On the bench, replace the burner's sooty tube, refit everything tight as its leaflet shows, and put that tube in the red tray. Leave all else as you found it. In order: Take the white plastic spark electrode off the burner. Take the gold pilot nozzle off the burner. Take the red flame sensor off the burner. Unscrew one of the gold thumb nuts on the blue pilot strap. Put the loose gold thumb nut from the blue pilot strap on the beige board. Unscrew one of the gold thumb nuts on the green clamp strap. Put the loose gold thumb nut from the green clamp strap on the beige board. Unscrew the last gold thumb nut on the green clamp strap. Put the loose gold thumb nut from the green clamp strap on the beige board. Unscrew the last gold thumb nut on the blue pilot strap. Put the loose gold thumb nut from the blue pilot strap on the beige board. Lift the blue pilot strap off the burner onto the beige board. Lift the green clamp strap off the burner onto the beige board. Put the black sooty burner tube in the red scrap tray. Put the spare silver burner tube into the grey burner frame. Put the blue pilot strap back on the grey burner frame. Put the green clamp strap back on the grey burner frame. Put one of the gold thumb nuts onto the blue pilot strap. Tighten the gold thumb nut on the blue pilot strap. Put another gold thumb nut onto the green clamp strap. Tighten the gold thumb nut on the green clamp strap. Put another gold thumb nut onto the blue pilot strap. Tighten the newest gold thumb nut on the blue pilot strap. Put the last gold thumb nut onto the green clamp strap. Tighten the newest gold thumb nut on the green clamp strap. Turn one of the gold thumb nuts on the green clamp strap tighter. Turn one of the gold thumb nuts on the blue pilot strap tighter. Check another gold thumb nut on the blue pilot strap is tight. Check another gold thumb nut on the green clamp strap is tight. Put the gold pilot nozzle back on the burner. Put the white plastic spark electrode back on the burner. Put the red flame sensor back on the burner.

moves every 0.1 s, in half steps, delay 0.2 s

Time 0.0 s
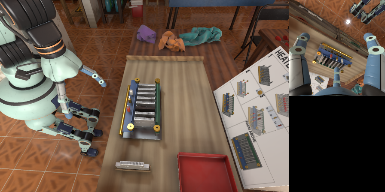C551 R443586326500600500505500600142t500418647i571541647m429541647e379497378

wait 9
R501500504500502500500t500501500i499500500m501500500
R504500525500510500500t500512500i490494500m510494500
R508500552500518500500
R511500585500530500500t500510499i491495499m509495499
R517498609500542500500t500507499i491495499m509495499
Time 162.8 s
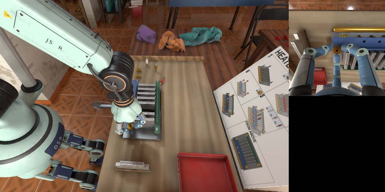C551 R481619313500600500558500582027t500478647i518511647m481511647e413501318

hold
hold
R500500500500498500500t500505500i496497500m505497500
R500500500500494500500
R500500500500494500500t500505500i496497500m505497500
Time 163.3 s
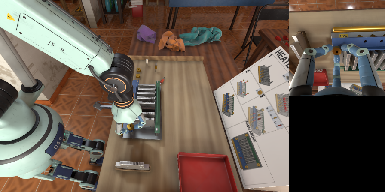C551 R481620313500600500558500581027t500478647i519511647m481511647e414502318

R500502500500490500500t500501499i499499499m502499499
R500502500500478500500t500505497i494496496m507496496
R500502500500462502500t500509496i489493494m512493493
R500500500500434502500t500512495i486491493m515492492
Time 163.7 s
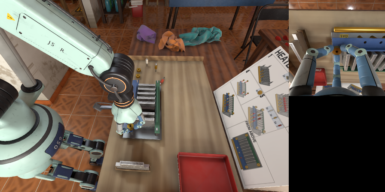C551 R481620313500600500554500584021t500482647i516510647m484509648e414502318

R500498500500408500500t500511495
R500498500500396500500
R500500500500402500500
R500498500500440500500
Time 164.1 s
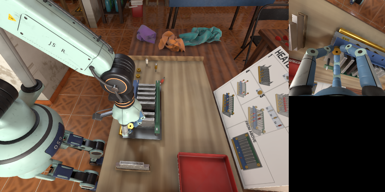C551 R481620313500600500509500600018t500483646i515509646m485509646e414502318

R500494500500480500500
R500492500
R500492500
R500494500
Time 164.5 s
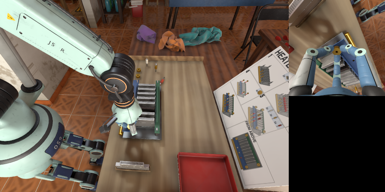C551 R481619313500600500462500593018t500483646i515509646m485509646e414502318

hold
hold
hold
R500488500
R499476504
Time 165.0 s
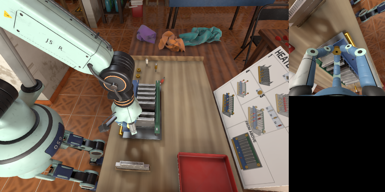C551 R481618313500600500463500593018t500483646i515509646m485509646e413501318

R497470523500502500500
R495472547500506500500
R492480578500512500500
R490490603500516500500i488492493m513491493
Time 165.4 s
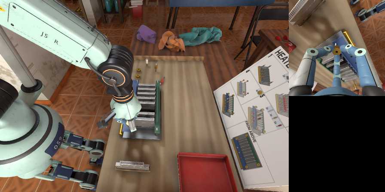C551 R481614316500600500463500593018t500483646i515509646m485509646e411500319

R489496616500516500500
R490498620500516500500
R488500622502518500500
R488502622502520501500
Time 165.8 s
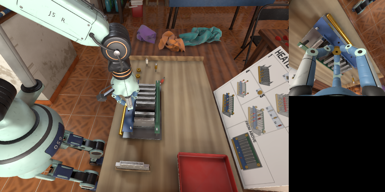C551 R479611336500600499473501596018t500483646i515509646m485508646e408499323

R488500620502520501500
R488500620502518500500
R488502622502518500500
R488506620502518501500
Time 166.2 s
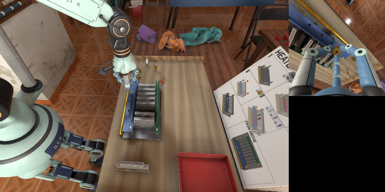C551 R476611362500600499487501599018t500483646i515509646m485508646e411501331

R488522612502518500500
R491544599502516500500
R495570571504514499500
R498588544504514499500
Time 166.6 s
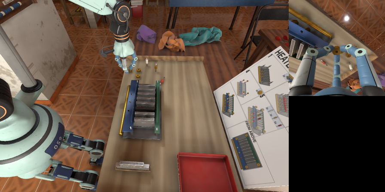C551 R473614391500600499502501600018t500483646i515509646m485508646e418507345

R498576517
R499556504
R500534498
R501522498
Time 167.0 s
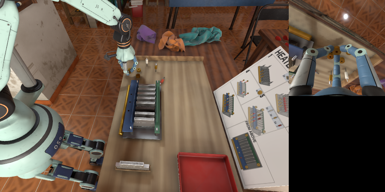C551 R473629399500600500510500600018t500483646i515509646m485508646e423513351

hold
R500504500
hold
hold
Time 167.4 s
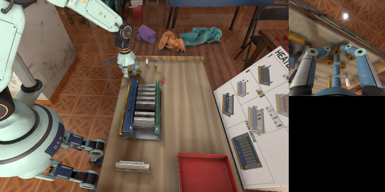C551 R473634399500600500510500600018t500483646i515509646m485508646e425515353

Rt500508496i491493495m509493495
Rt500503499i497498499m503498499
Rt500499500i501501500m499501500
R500496500500502500500t500497500i503502500m498502500
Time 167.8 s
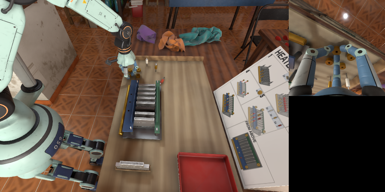C551 R473634399501600500510500600019t500482646i515509646m485508646e425515353

R500474500
R501446498
R502418483500508500500m498501500
R505406462500518502500
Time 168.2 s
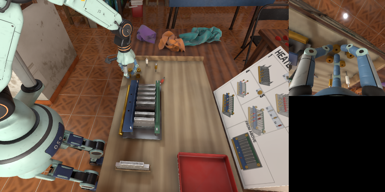C551 R473630399501600500511500599024t500479646i518510646m483510647e424514352

R513424425499524502500
R521452392498528500500
R523480373500530500500
R524494369500532500500
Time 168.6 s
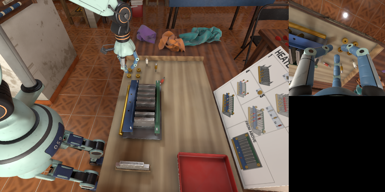C551 R475612383500600500527500596026t500479646i518511646m481511647e415504339

R525502366498532500500
R524506371498528500500
R520514394498522500500
R512524423498516500500
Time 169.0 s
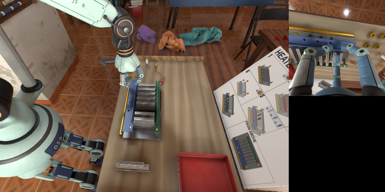C551 R480612358500600501547499588026t500479646i518511646m481511647e413502331

R507532461
R503534487
R502528500498502500500
R500522502
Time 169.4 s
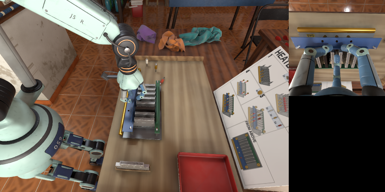C551 R482617344500600501555499584026t500479646i518511646m481511647e414502326

hold
R500504500
hold
hold
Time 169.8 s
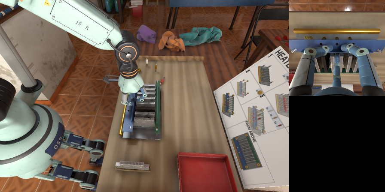C551 R482621344500600500556500583026t500479646i518511646m482511647e417503327

Rt500505500i497498500m504497500
hold
Rt500505500i497498500m504497500
Rt500505500i496498500m505497500
Rt500505500i496498500m505497500
Rt500505500i496498500m505497499
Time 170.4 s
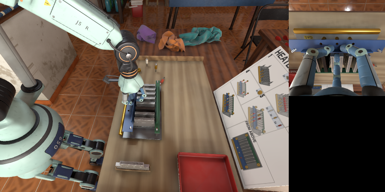C551 R482621344500600500556500583019t500484646i516509646m485509647e417503327

Rt500505500i496498500m505497499
Rt500505500i496498500m505497500
Rt500506500i496497500m500499500
Rt500506499i500499500m500500499
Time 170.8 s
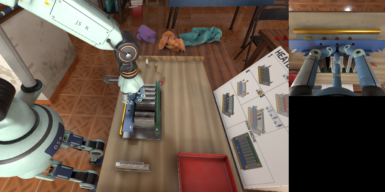C551 R482621344500600500556500583008t500489647i511507647m490506647e417503327

Rt500507496i493496496m509495495
Rt500511492i486493490m518490489
Rt500515490i481490487m522486485
Rt500510494i489494493m516490490
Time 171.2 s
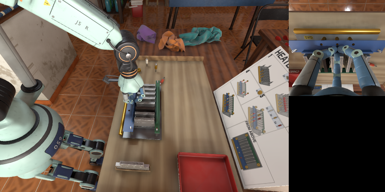C551 R482621344500600500556500583004t500493647i509505646m489507647e417503327

hold
hold
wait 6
R500486500
R500474500
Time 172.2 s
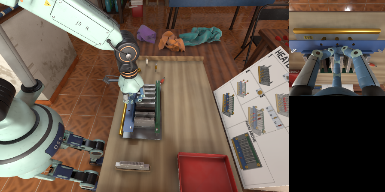C551 R482621344500600500556500583001t500493646i506503644m491506647e417504327

R500466500
R504460499t500511494i489495493m516490490
R526458496t500512492i487494491m518489488
R551462492t500514492i485493490m520488487
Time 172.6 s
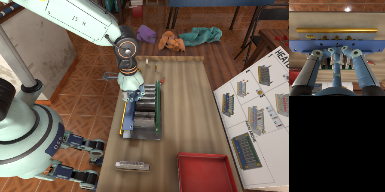C551 R482617344500600500556500583001t500493646i506503644m491506647e415502326

R588478489500502502500t500514491i484492489m520487486
R616492485
R625500482499502502500
R625500482498504500500
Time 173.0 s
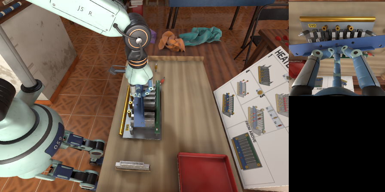C551 R497609342499600501556500583000t500493646i507502644m491506646e425508327

R621502483500504500500
R614512485
R587542487500502500500
R554570493
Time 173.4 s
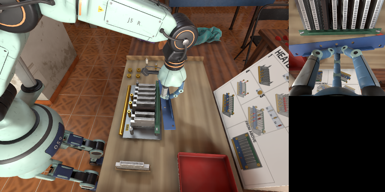C551 R521609339497600500558501581000t500493646i507502644m491506646e440522327

R526588498
R508590500
R500568500
R500540500
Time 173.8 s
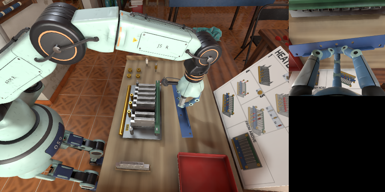C551 R535623337496600500559502581000t500493646i507502644m491506646e453540328

R500514500
hold
R498498500
hold
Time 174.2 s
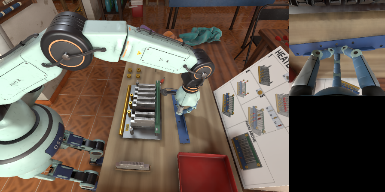C551 R535634337497600500559502581000t500493646i507502644m491506646e455543328

R500498500
R500500500t500511494i488494492m515490490
Rt500504498i496498498m505496497
Rt500499500i501501500m499501500
